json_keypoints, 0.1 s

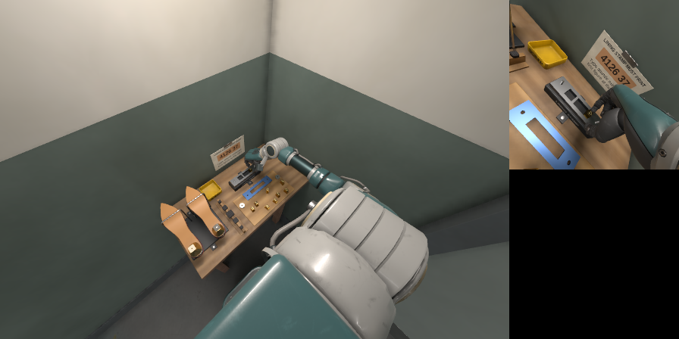R 478 -376 884, 0 0 -100, 96 29 0, 13, tips 15 27 124, 15 66 125, 7 44 73, -10 41 66, -22 39 59. Base. Head -42 55. Camera 105 -53 1580, 42 -38 -82, -67 -74 0
{"arm": {"points": [477.9, -375.7, 1003.5, 462.3, -380.9, 883.5, 493.6, -371.4, 883.5], "thumb": [14.9, 27.4, 124.0], "index": [15.3, 66.4, 125.4], "middle": [6.7, 43.8, 73.4], "ring": [-10.2, 40.5, 65.7], "little": [-21.7, 39.2, 59.5]}, "base": [0.0, 0.0, 0.000], "head": [-0.734, 0.961]}

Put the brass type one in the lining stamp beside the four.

{"arm": {"points": [457.6, -378.3, 1003.6, 444.3, -388.3, 883.6, 471.1, -369.0, 883.6], "thumb": [15.0, 27.3, 124.0], "index": [14.5, 65.5, 125.7], "middle": [6.6, 43.9, 73.8], "ring": [-10.3, 40.4, 65.1], "little": [-21.5, 39.2, 59.6]}}
